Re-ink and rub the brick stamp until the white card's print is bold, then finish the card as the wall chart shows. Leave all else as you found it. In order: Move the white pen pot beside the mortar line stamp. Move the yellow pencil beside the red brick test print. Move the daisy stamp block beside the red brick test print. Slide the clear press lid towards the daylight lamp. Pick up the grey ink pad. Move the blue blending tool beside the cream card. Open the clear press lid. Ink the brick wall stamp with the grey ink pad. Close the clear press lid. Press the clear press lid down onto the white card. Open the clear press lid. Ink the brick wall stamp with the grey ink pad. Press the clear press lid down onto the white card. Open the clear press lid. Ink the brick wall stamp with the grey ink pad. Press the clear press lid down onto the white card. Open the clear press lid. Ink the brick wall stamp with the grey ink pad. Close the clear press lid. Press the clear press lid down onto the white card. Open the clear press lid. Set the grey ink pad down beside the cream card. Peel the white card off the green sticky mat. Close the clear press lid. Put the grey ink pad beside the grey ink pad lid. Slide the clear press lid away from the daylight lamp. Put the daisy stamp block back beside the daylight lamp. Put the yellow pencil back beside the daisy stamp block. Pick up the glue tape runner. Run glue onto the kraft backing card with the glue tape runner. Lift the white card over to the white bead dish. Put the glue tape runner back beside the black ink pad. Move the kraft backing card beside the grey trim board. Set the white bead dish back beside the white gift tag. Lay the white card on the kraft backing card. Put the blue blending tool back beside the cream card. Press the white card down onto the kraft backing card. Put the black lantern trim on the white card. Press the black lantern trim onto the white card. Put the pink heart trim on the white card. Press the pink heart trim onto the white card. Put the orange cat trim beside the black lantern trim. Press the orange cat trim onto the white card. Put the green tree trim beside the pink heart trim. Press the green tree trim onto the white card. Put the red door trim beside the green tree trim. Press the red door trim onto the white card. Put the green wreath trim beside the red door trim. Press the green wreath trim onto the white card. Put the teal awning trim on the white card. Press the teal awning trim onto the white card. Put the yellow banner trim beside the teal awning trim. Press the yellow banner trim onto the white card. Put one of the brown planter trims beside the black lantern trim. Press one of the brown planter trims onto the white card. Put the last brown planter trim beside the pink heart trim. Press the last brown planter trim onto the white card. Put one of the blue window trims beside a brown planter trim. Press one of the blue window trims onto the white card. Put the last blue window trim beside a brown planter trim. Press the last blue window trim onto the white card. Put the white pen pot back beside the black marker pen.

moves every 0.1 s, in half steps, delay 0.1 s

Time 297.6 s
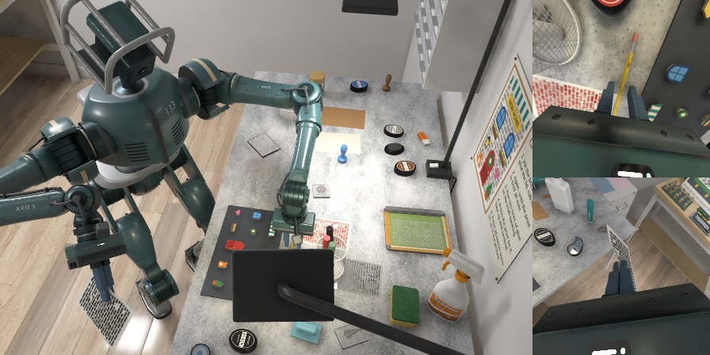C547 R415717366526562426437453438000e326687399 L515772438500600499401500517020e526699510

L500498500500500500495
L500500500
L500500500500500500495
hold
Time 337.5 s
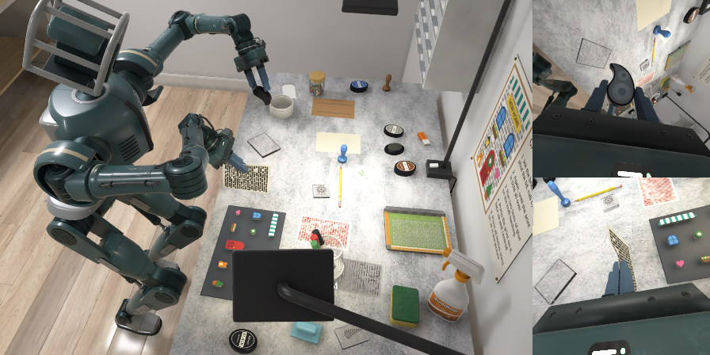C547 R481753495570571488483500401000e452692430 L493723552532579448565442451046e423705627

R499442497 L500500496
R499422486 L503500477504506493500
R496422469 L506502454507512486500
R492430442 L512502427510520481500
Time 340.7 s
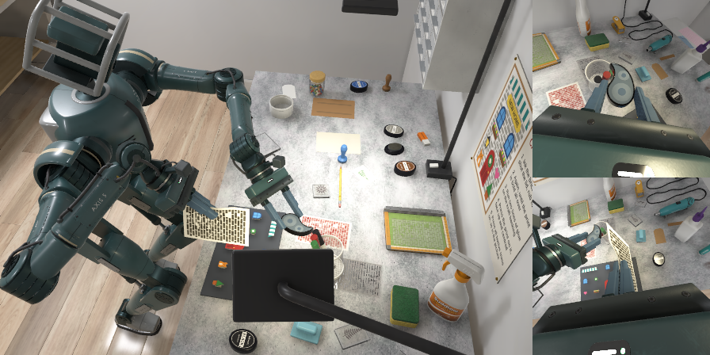C547 R470698408570571488483500401000e384692366 L513728424553557438424500435046e470701532

hold
B500500497
B501499487
B502498472
B504498457
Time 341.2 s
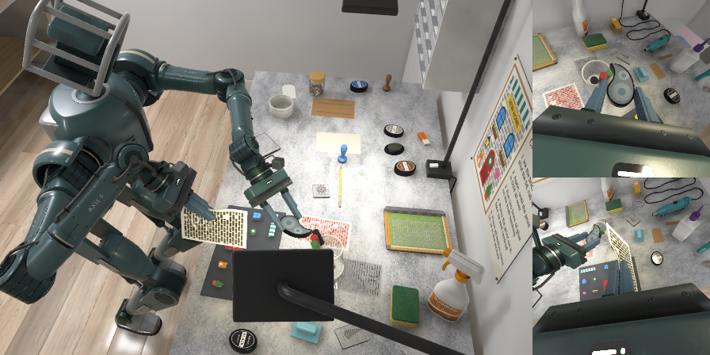C547 R467697404569571485479500402000e379692365 L511728419550557435421500438046e472701528

B504497446
B505497437
B505496429
B506496424
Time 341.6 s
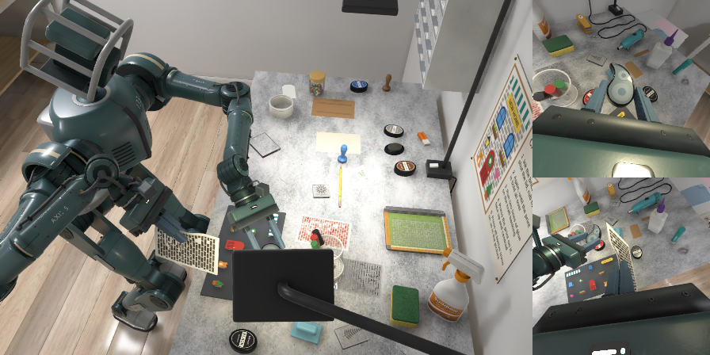C547 R450698387565571473462500407000e357692364 L496728394538557428412500453046e477701508

B506496424
B506497427
B505497432
B505497441
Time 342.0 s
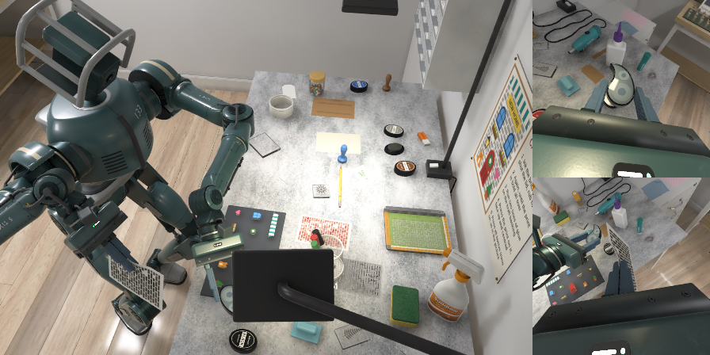C547 R426698371558571460443500418000e330692369 L472728368522558421404500473046e478701484

B504497452
B503498465
B501499480
hold
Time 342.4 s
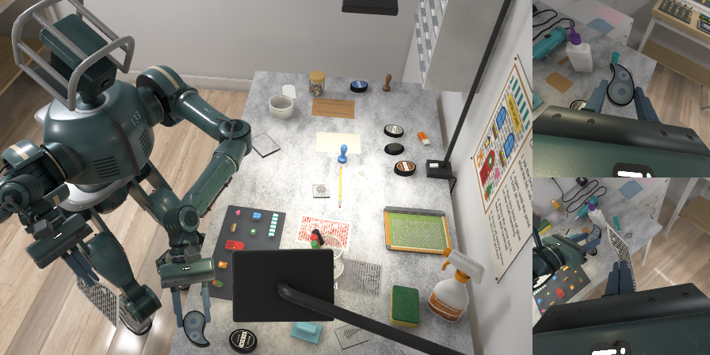C547 R412698365553571453434500424000e317692374 L458728357513557419401500484046e477701472

hold
hold
hold
hold
L500526500
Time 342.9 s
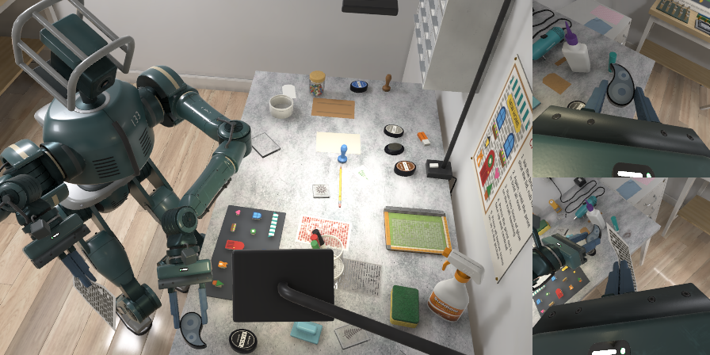C547 R412698365553571453434500424000e317692374 L458728357513557419401500484046e477701472

L500554500
L502578501
L502588501
L499594502
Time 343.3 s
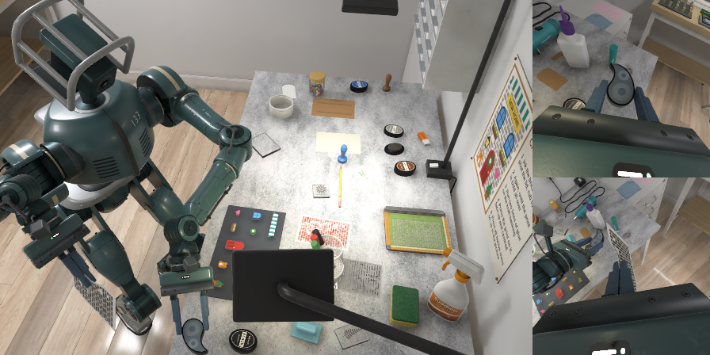C547 R412698365553571453434500425000e317692374 L458740357513557419401500484046e477709472

L499596502
L502588501
L502578501e491540500
L500560500e491530500
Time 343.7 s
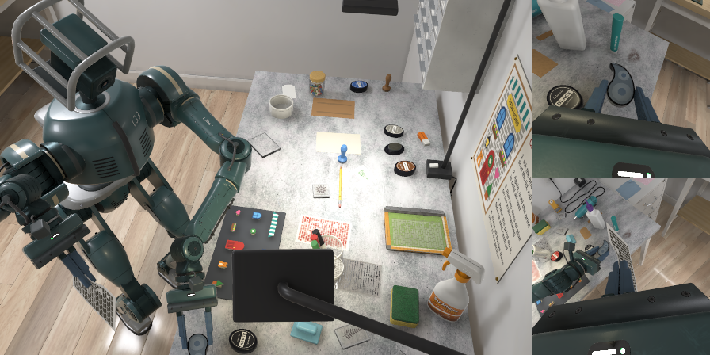C547 R412698365553571453434500425000e317692374 L458759357513557419401500484046e476720472

L500542500e492522498
L499530502e496514500
L499526502
L500516500
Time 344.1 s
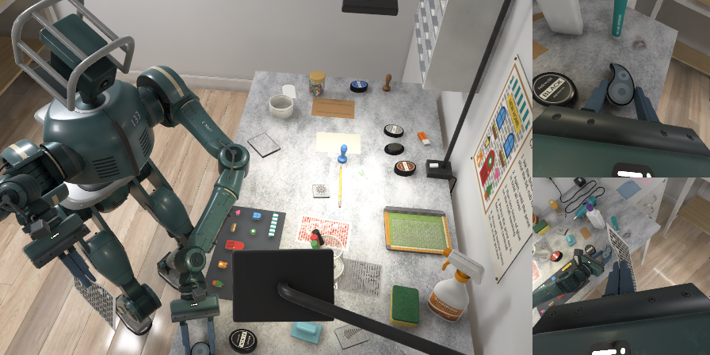C547 R412698365553571453434500424000e317692374 L458768357513557419401500484046e474723472

hold
hold
L500500500500500500522
hold
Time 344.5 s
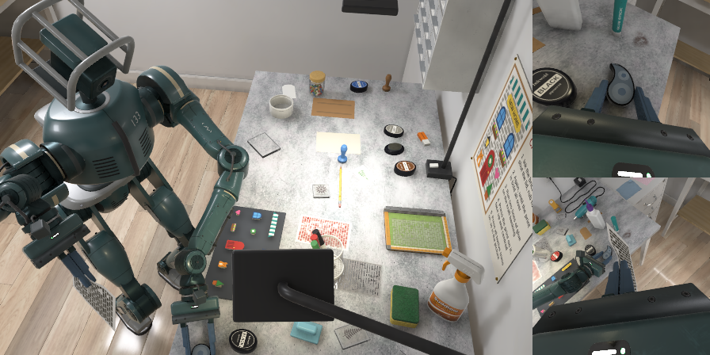C547 R412698365553571453434500425000e317692374 L458770357513557419401500484047e474724472

hold
hold
hold
hold
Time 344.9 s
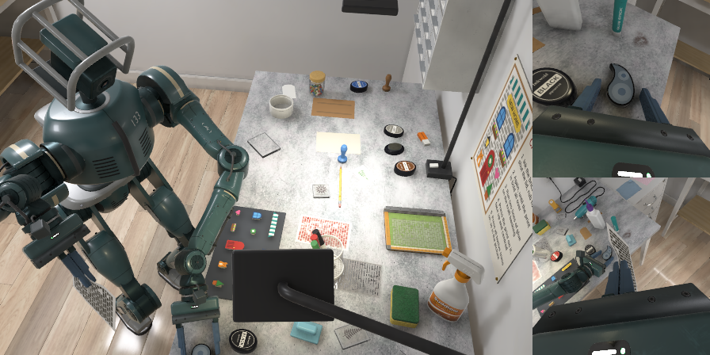C547 R412698365553571453434500425000e317692374 L458770357513557419401500484068e474724472

L499474511
L498448521
L501430532500498500500
L505428541
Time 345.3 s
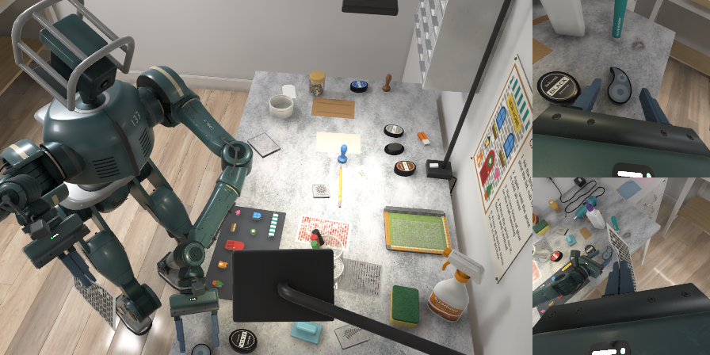C547 R412698365553571453434500424000e317692374 L458761361513557419401500484068e478720475

L516428556504496502500
L526430570505494503500e549452549
L537432581505492503500e553448562
L543440586505490503500
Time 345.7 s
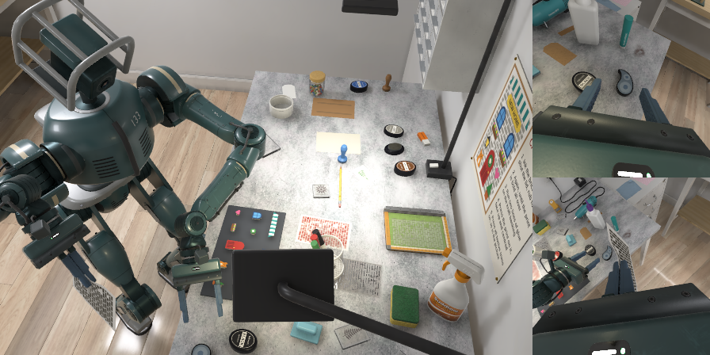C547 R412698365553571453434500424000e317692374 L462746375516559421402499480068e489710485

L550454590507488504500
L556468591509486505500
L562482592511486506500
L564492593511486506500e532484585
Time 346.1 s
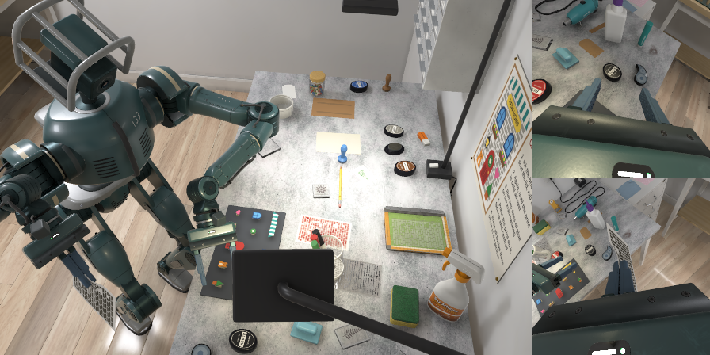C547 R412698365553571453434500424000e317692374 L474738395521564426404497471068e497705501

L566496594511484506500e527482587
L568496595511484506500e522484591
L568496595511484506500e517490593
L566498594511484506500e510492592
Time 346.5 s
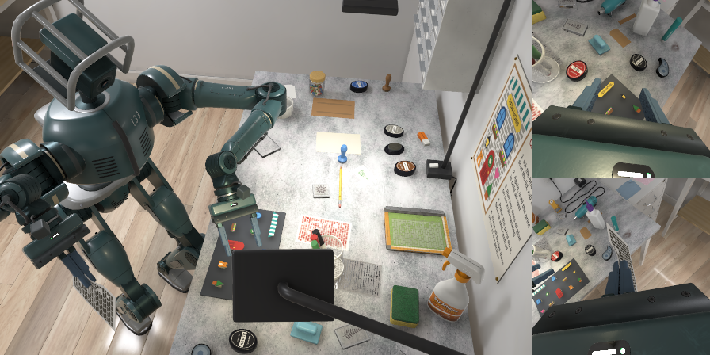C547 R412698365553571453434500424000e317691374 L487737415526570433408496460068e502702520

L568498593511484506500e504492590
L571496592511484506500
L576500588511484506500
L582502580509484505500
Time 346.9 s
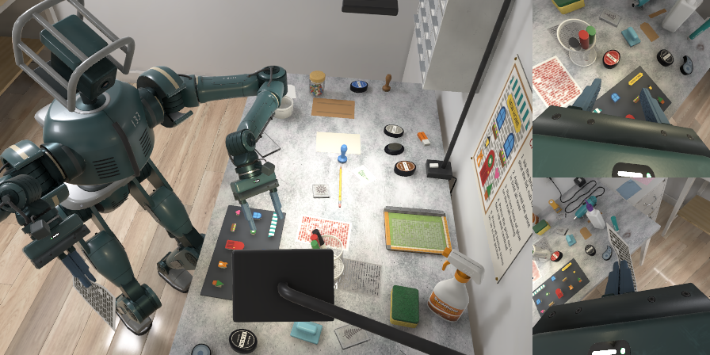C547 R412697365553571453434500424000e317692374 L501736434530575442414496450068e502701539

L589508572509486505500
L592512565509486505500e489498551
L596514558509486505500
L599516548509486505500
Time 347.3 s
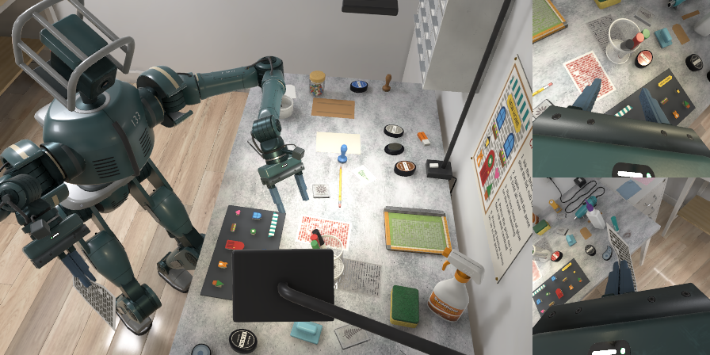C547 R412697365553571453434500424000e317691374 L520738448533580450419496441068e499702550

L603520541509488505500
L606522536510488503500
L607522534508488502500
L605522533507486504500
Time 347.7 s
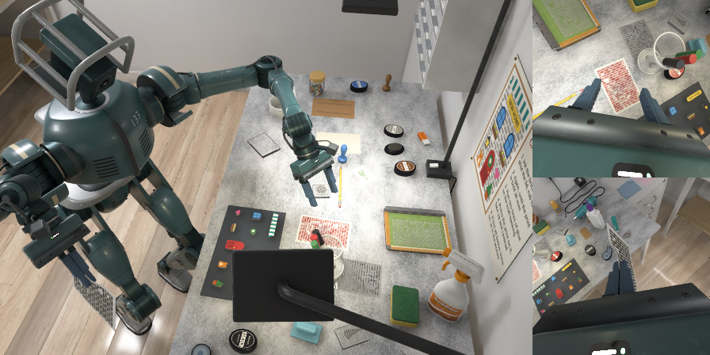C547 R412698365553571453434500425000e317692374 L542743456534584458425497434068e499704550

L605522533507486504500
L605522533507488504500
L599520532508488502500
L589518529508488502500
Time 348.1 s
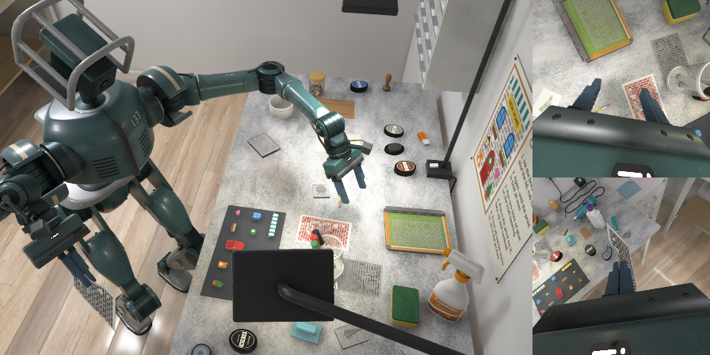C547 R412698365553571453434500425000e317692374 L564747464535587465431499427068e501705543

L568514520506492501500
L547510514502494501500
L524504506
L508500502501498498500
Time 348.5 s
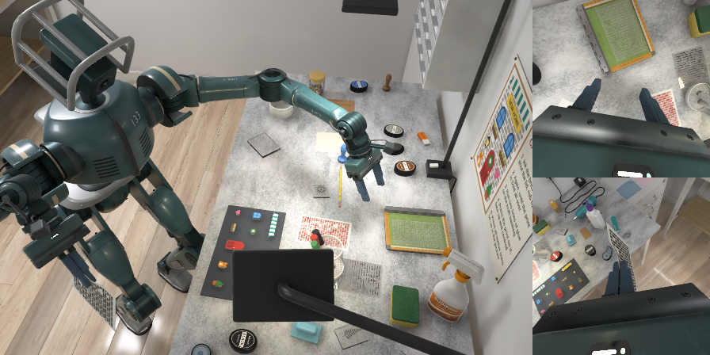C547 R412698365553571453434500425000e317692374 L575750467535588469435499424068e502705537

hold
hold
B500500501
B499502508
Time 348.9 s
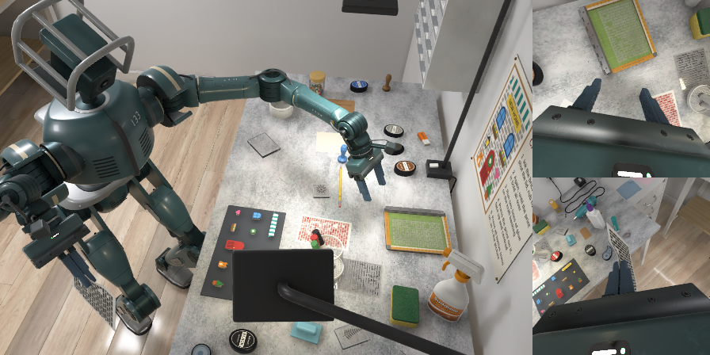C547 R412698365553571453434500424000e317692374 L575750467536588470435500424068e502705537

B498505520
B497509535
B495512548
B494514559
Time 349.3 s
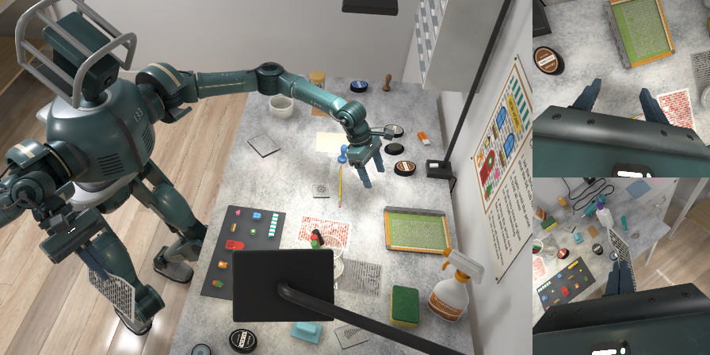C547 R425698372557571459442500419000e330692372 L578750489539588473443500418068e499705551

B493516567
B492517574
L500502500 B492518575
B492517574
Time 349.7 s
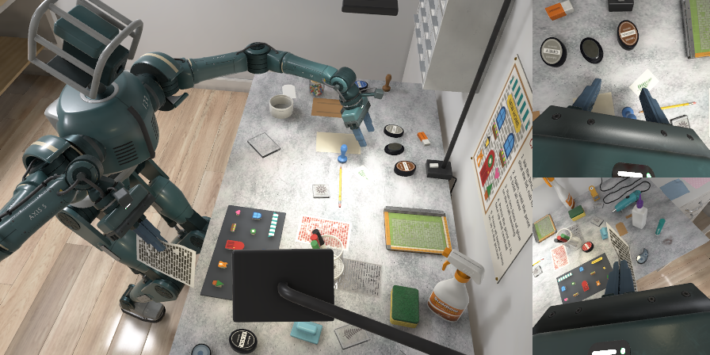C547 R452698392565571471460500408000e358692372 L576750538544588482461500408068e486705583

B492516570
B493515563
B495513554
B496510542
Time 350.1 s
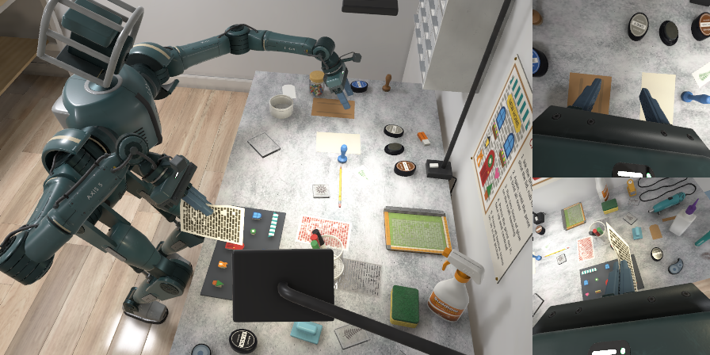C547 R471697415569571484478500403000e383691377 L566750582546588490479500402068e469705608

B497506528
B499503513
hold
hold
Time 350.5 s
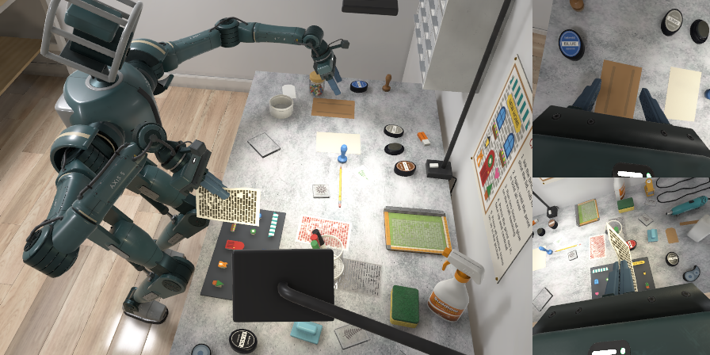C547 R476698421570571488483500401000e390691380 L562750593547588492484500401068e464705615

hold
hold
hold
hold
L510522498501490503506
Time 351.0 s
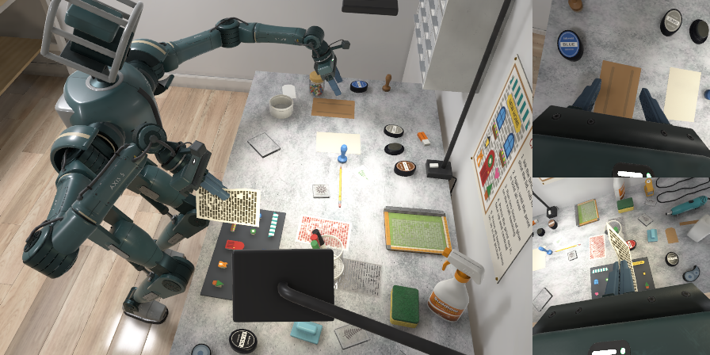C547 R476698421570571488483500401000e390692379 L562750592547588493484500401068e464705614

L519544499500478504500
L525560495501472507500
L526560498500470509500
L522556498501474507500
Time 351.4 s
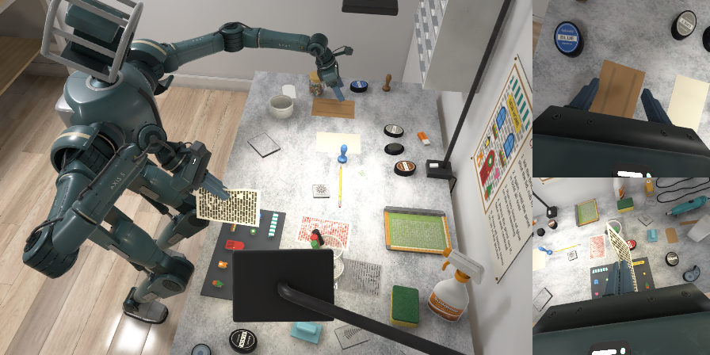C547 R476698421570571488483500401000e390692379 L566759592544590500499500400074e470709605

L516546499502478505500
L510538498
L505532498500496500500
L502528501
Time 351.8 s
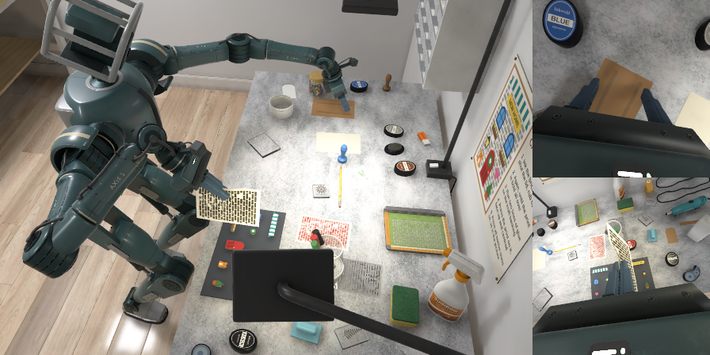C547 R476698421570571488483500401000e390692379 L569768592540591505512500401074e473712598

L500524500
L500516500
hold
hold
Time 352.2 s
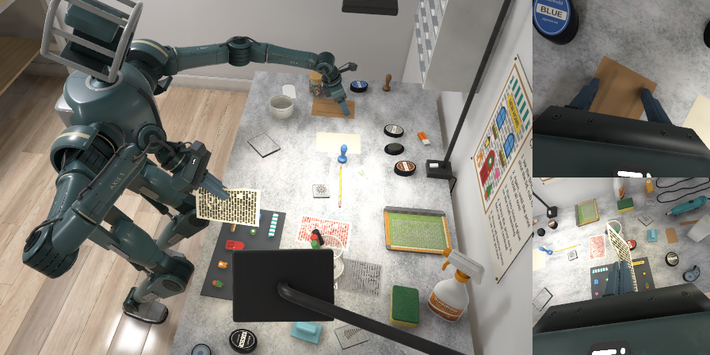C547 R476697421570570488483500401000e390691379 L570771592541591505512500401074e473713598

hold
L494510499501490503500
L488510496500480504500
L483510493499476506500
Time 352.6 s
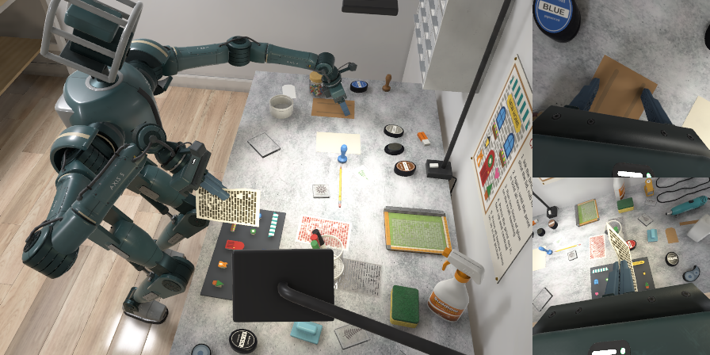C547 R476698421570571488483500401000e390692379 L569771592540591508519500402074e473713598

L483510493500476504500
L482510495500476504500
L484510496499476506500
L484510496499476506500
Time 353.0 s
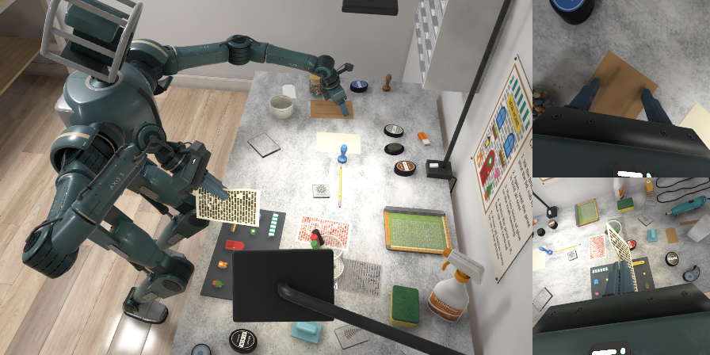C547 R476698421570571488483500401000e390692379 L566771591536592514536500407074e473712598

L481510497499476506500
L480510499497474505500
L480510499497474505500
L480510499497476505500
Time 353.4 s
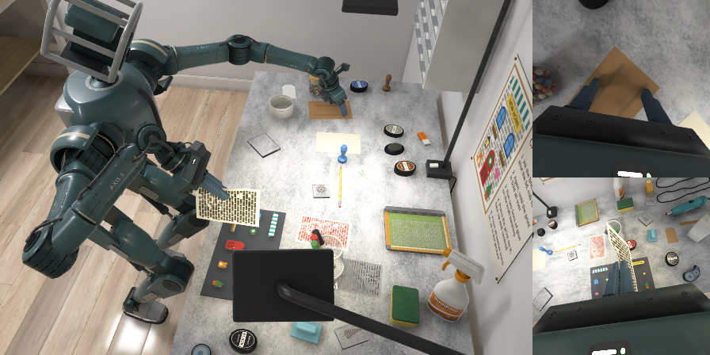C547 R476698421570571488483500401000e390692379 L563771590531593519552500414074e473712598

L479510498497476505500
L479510500497474505500
L478510499497474505500
L475510500497476505500
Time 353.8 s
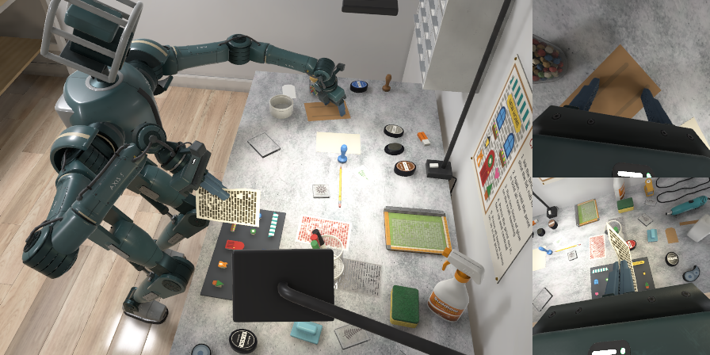C547 R476697421570571488483500401000e390692379 L559771590525594522566500425074e473711598

L472510501498476504500
L472510501498476504500
L473510499496476503500
L470510497495476504500
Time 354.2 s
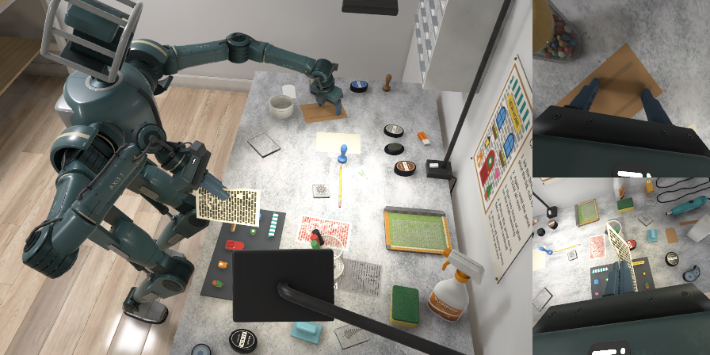C547 R476698421570571488483500401000e390692379 L554772590520595525577500437074e472711600

L468510497495478504500
L466510496496478503500
L465510493496478503500
L455510483494474503500
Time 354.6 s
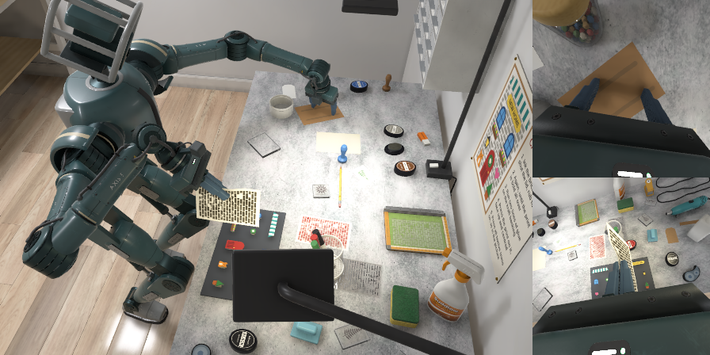C547 R476697421570571488483500401000e390692379 L548772589515595526586500449074e471711603

L446510474493472505500
L453510473494478503500
L467510478496486503500
L482510488
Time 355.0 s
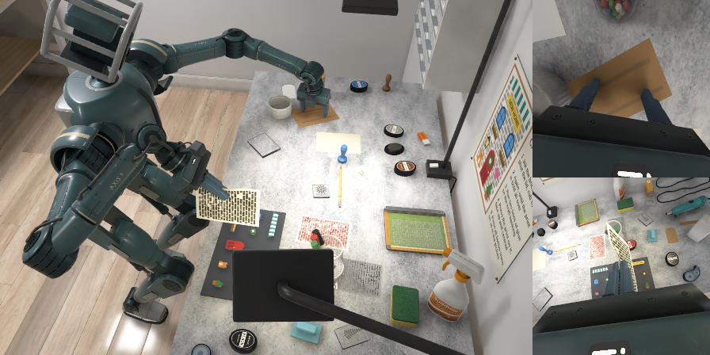C547 R476698421570571488483500401000e390692379 L539772584510596524593500463074e469711607

L491510495497496501500
hold
hold
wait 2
L498484499
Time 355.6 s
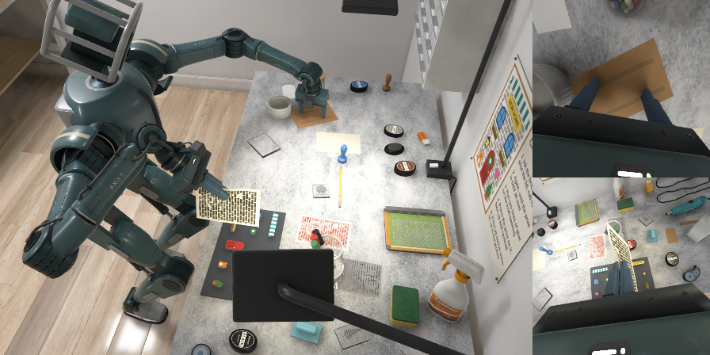C547 R476697421570571488483500401000e390692379 L538772583509597524593500464074e469711607

L498462499499502502530
L502450501499518502500
L502460501499536506500
L503478499499560511500
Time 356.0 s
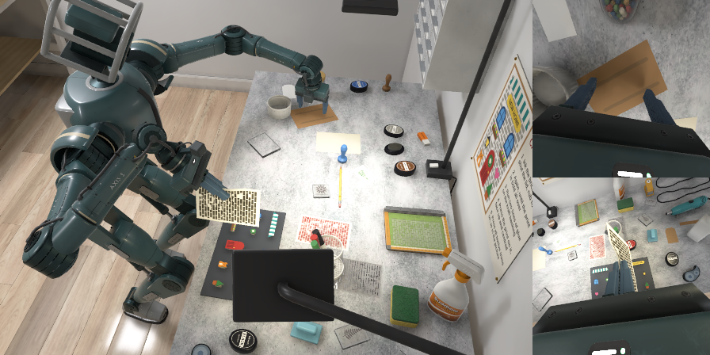C547 R476697421570571488483500401000e390692379 L538764583509597522588502453092e468708608

L504492497497578514500
L502500496496588516500e495492509
L502500496496590516500
L502500496496590516500
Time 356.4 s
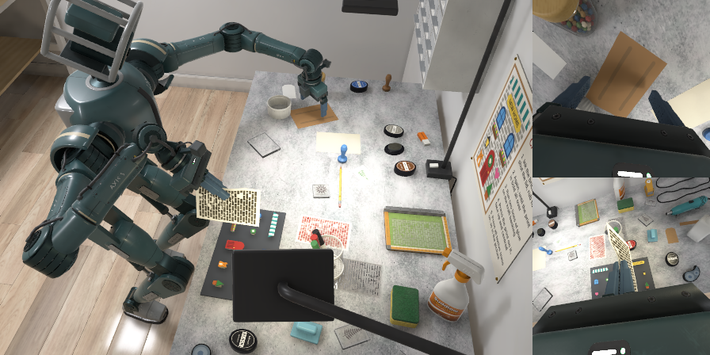C547 R476697421570571488483500401000e390691379 L539763582509599512537508408104e467706610

L502500496496588516500
L503498495498590512500
L503498495496590507500
L503500495495590504500
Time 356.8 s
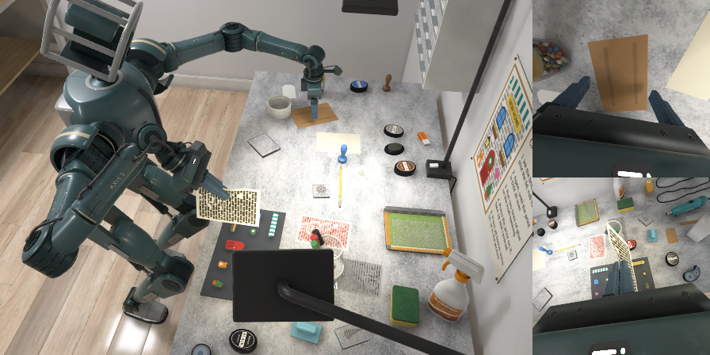C547 R476698421570571488483500401000e390691379 L539762581507600506481507402104e468706609

L502500496495590502500
L502498496493592501500
L500498496495590502500
L500500496495592502500
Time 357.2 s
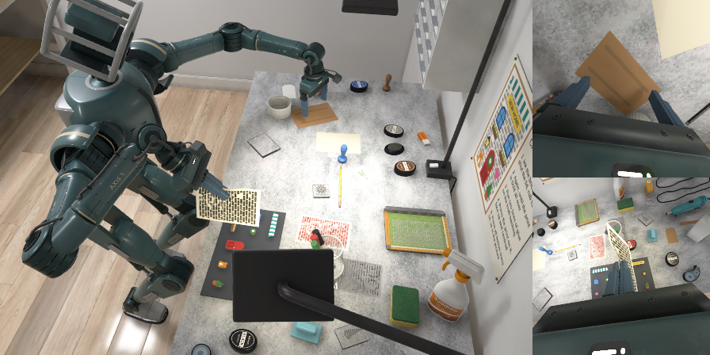C547 R476697421570571488483500401000e390691379 L540762581506600497425502434104e467707610

L500500496495586502500
L501500498496554503500
L501500498497520501500
hold
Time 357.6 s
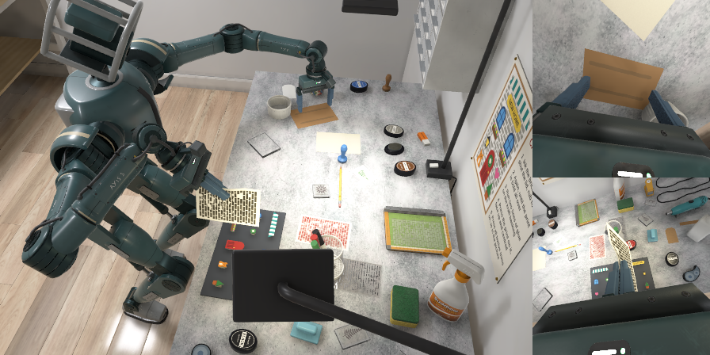C547 R476698421570571488483500401000e390691379 L540762580502600492405500470104e468708609

hold
hold
L502522501
L502542501
L500546500502500501500
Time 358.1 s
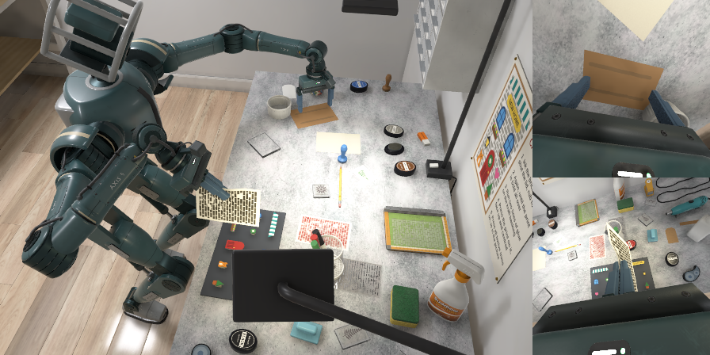C547 R476697421570571488483500401000e390691379 L540765580503600491405500470104e468710609

L501534498
L500530500
L500526500
L500516500
